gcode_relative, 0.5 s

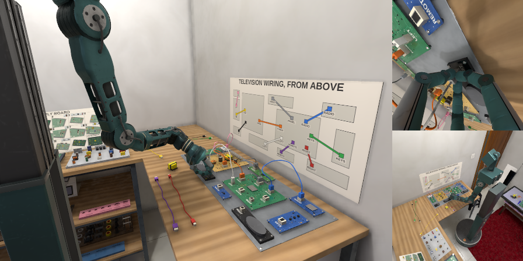R 514 79 835, 48 -2 -88, -36 91 -22, 5, tips 0 -13 151, 4 2 149, -14 8 152. Base. Camera 109 -684 1294, 41 87 -28, 90 -44 -5

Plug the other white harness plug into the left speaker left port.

G91 G1 X-6.2 Y0.0 Z18.2 A0.0 B0.0 C0.0 S27.2
M100 (thumb) 0.0 -10.1 1.3
M100 (index) 13.3 8.3 2.4
M100 (middle) -8.6 5.3 0.3
